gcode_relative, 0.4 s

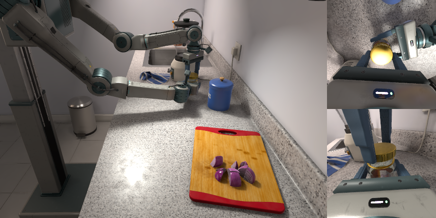R 752 56 52, 37 92 -14, 93 -38 0, 73. L 749 45 108, 0 0 -100, -75 -66 0, 63. Camera 576 -1075 529, 2 87 -49, 100 -2 0

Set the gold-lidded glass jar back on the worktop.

T1 G91 G1 X0.0 Y-0.1 Z0.0 A0.0 B0.0 C0.0 S62.9
T2 G91 G1 X0.0 Y1.7 Z-0.2 A0.0 B0.0 C0.0 S53.3
